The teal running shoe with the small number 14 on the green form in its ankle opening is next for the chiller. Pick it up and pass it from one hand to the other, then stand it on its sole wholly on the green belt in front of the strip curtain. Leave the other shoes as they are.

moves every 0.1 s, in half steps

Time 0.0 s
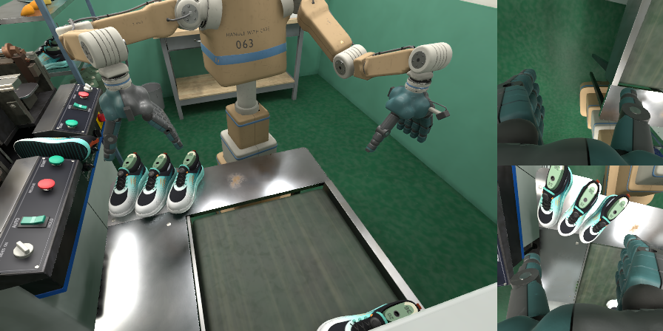C543 R418611395499600500590500543156t500404681i543593684m514593684r486593684l457593684e368559460 L618632419500600499410500457156t500597680i543407683m514407683r486407683l457407683e594596495

R500496506 L499496504
R497492505 L499494504
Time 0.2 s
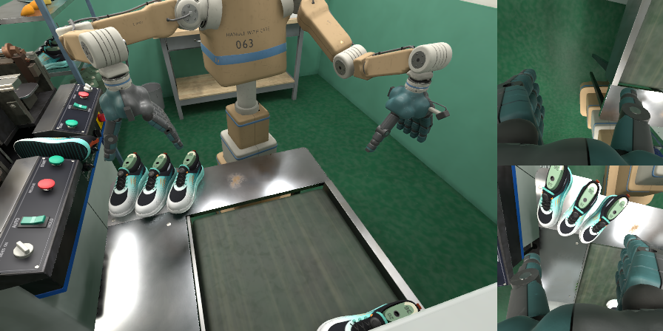C543 R419611395499600500590500543156t500404681i543593684m514593684r486593684l457593684e368559460 L618632420500600500410500457156t500597680i543407683m514407683r486407683l457407683e594596495

R497480505e508508491 L501482504e498476492
R500466506e508494491 L501468504e498460492
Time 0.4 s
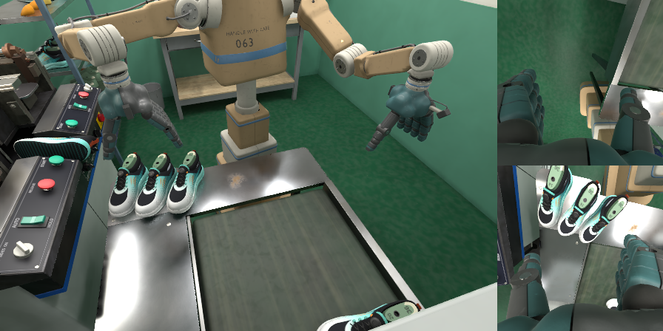C543 R418609395500600501590500543156t500404681i543593684m514593684r486593684l457593684e368558460 L618630419500600500410500457156t500597680i543407683m514407683r486407683l457407683e594595495

R500454506e510484491 L501454504e498448492
R498446507e510478491 L499446504e497444490
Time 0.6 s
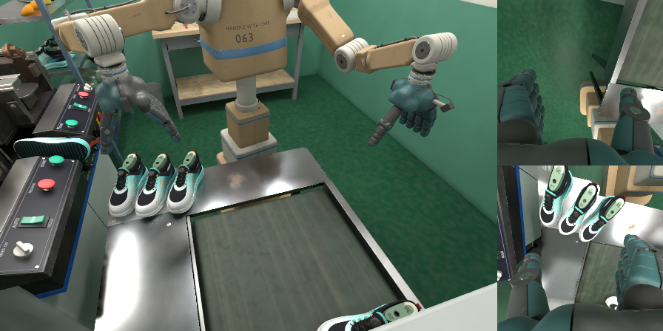C543 R419604395499600500590500543156t500404681i543593684m514593684r486593684l457593684e368554460 L618625420500600500410500457156t500597680i543407683m514407683r486407683l457407683e594590495

R497446505e509478489 L501448504e497444490
R497450505e509482489 L501452504e497446490
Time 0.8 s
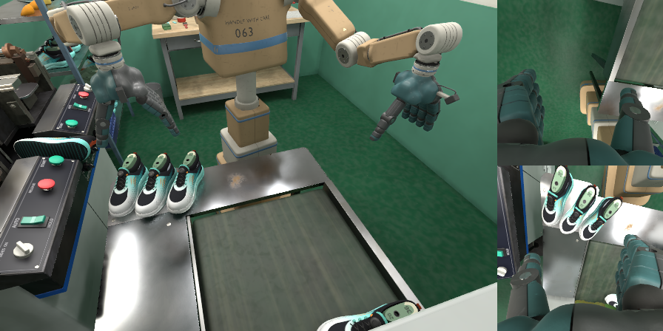C543 R418598395499600500590500543156t500404681i543593684m514593684r486593684l457593684e368548460 L618619420500600500410500457156t500597680i543407683m514407683r486407683l457407683e595585495

R499454504e510486491 L501456504e498450492
R499460504e510488491 L501460502e496452493
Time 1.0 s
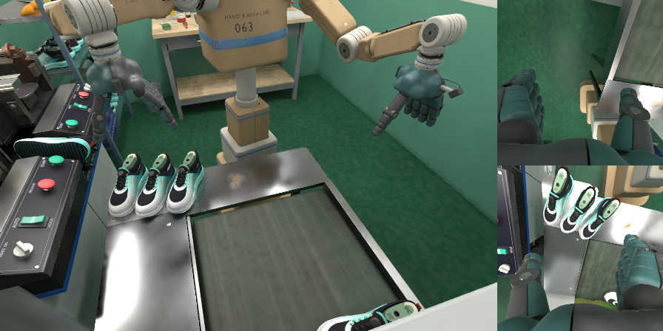C543 R418594395500600500590500543156t500404681i543593684m514593684r486593684l457593684e368544460 L618615420500600500410500457156t500597680i543407683m514407683r486407683l457407683e595580495

R500458506e510486491 L499458504e496450493
R498454507e510482491 L499454504e496448493
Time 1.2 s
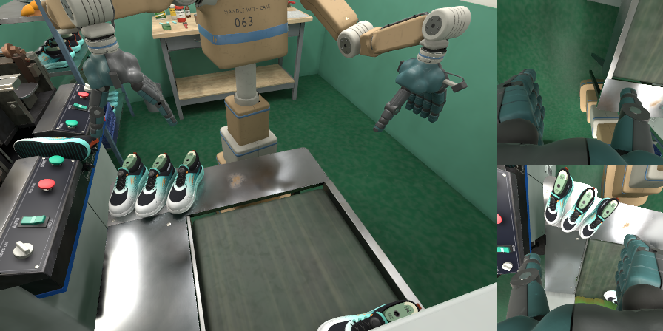C543 R419589395499600501590500543156t500404681i543593684m514593684r486593684l457593684e368540460 L618610419500600500410500457156t500597680i543407683m514407683r486407683l457407683e595576495

R498454507e510482491 L501454504e498448492
R498456507e510486491 L501458504e498450492
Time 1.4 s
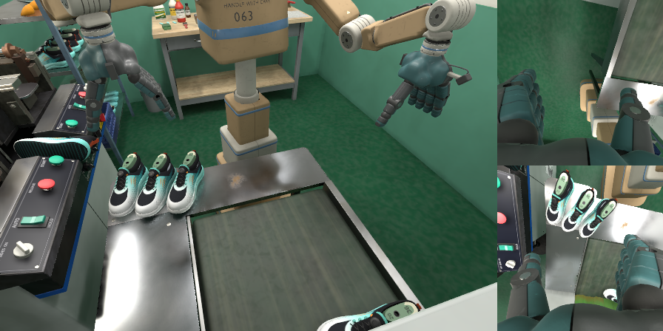C543 R418585395499600501590500543156t500404681i543593684m514593684r486593684l457593684e368535460 L618606420500600500410500457156t500597680i543407683m514407683r486407683l457407683e595571495

R499458504e509488489 L499460504e498452492
R499462504e510490491 L499464504e496454493
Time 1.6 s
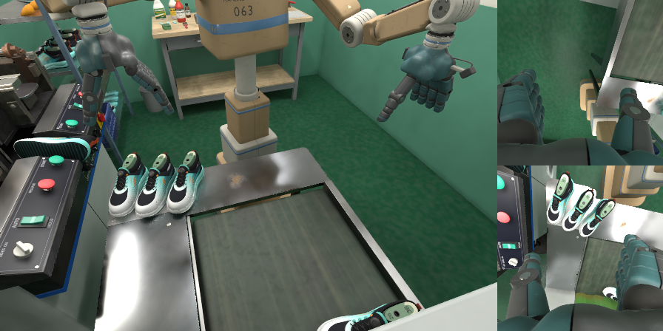C543 R419581395499600500590500543156t500404681i543593684m514593684r486593684l457593684e368531460 L618602420500600499410500457156t500597680i543407683m514407683r486407683l457407683e595567495

R500474506e510498491 L501476504e494460494
hold
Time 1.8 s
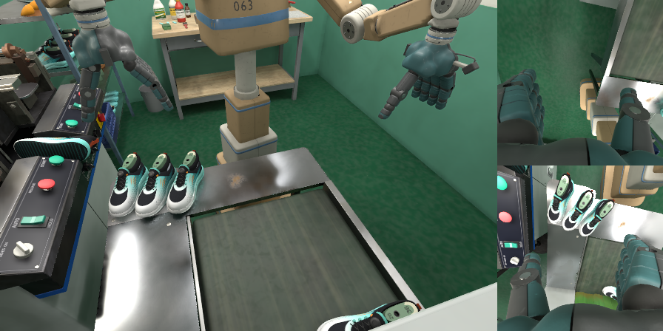C543 R419579395500600500590500543156t500404681i543593684m514593684r486593684l457593684e368528460 L618600419500600499410500457156t500597680i543407683m514407683r486407683l457407683e594563495

hold
R497496505 L499498504
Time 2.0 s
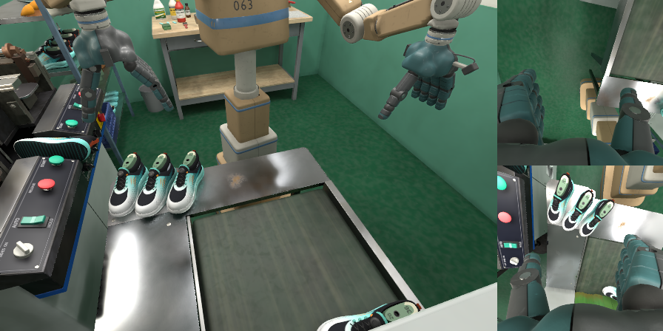C543 R419579395500600501590500543156t500404681i543593684m514593684r486593684l457593684e368528460 L618600419500600500410500457156t500597680i543407683m514407683r486407683l457407683e594563495

hold
hold
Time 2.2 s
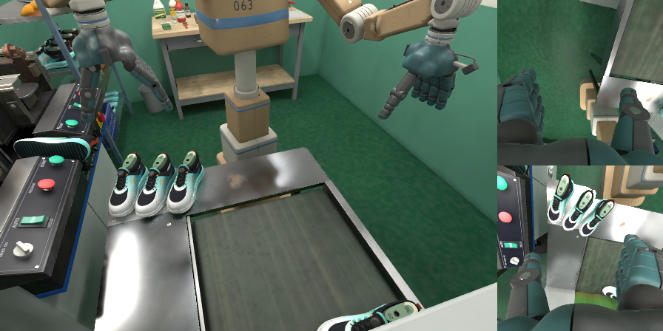C543 R418579395499600501590500543156t500404681i543593684m514593684r486593684l457593684e368528460 L618600419500600500410500457156t500597680i543407683m514407683r486407683l457407683e594563495

R494502508498502501500t500503500i500497500m500497500r500497500l500497500
R491512511498504501500t500508500i500491500m500491500r500491500l500491500
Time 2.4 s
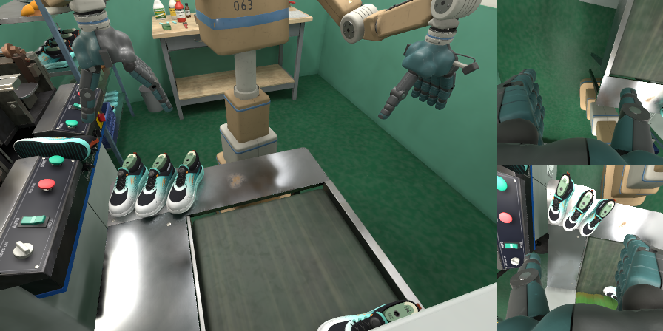C543 R418580395499600500591501542156t500405681i543591684m514591684r486591684l457591684e368528460 L618600419500600500410500457156t500597680i543407683m514407683r486407683l457407683e594563495

R486524515498506501500t500511500i500488500m500488500r500488500l500488500
R480534517498508501500t500510500i500489500m500489500r500489500l500489500
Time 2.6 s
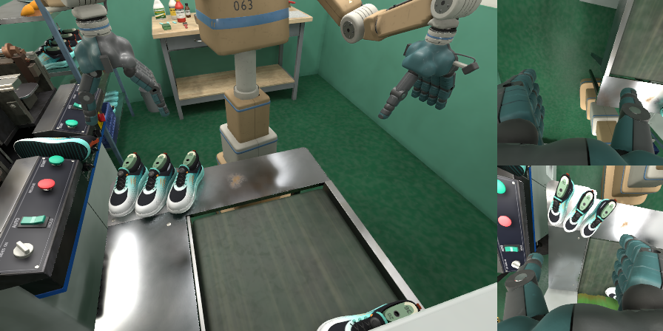C543 R417584396499600500592501540145t500412681i543583684m514583684r486583684l457583684e367527462 L618600419500600500410500457156t500597680i543407683m514407683r486407683l457407683e594563495

R473544521497512503500t500510499i500489500m500489500r500489500l500489500
R468554525496514501500t500509499i500489500m500489500r500489500l500489500
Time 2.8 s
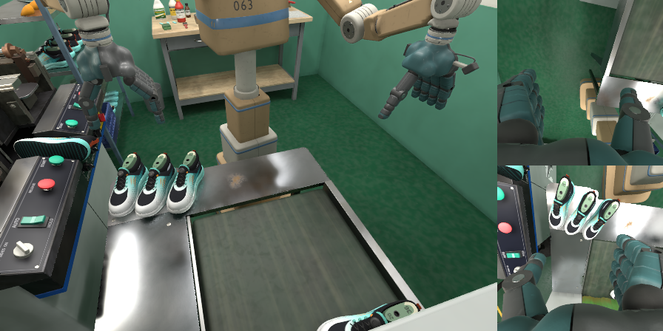C543 R414590398498600499593503535134t500417681i543577684m514577684r486577684l457577684e365525465 L618600419500600500410500457156t500597680i543407683m514407683r486407683l457407683e594563495

R465558528494516502500t500509499i500490499m500490499r500490499l500490499
R463556529494516502500t500510499i500490499m500490499r500490499l500490499
